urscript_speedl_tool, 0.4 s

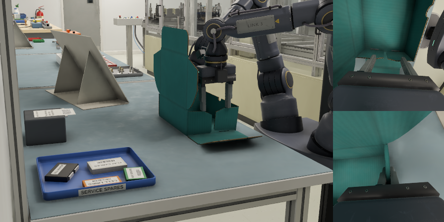R 35 354 1493, -48 86 -18, -35 0 94, 9. L 149 309 1276, 3 100 2, 93 -3 35, 72. Base. Camera 397, 0 25 97, 100 0 0

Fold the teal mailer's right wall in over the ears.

speedl(in_tool([-0.023, 0.000, 0.036, 0.01, 0.00, -0.01]), a=5) # right
rq_move(227) # right
speedl(in_tool([0.000, 0.001, -0.001, 0.00, 0.00, 0.00]), a=5) # left
rq_move(90) # left
set_base([0.000, 0.000, 0.000])
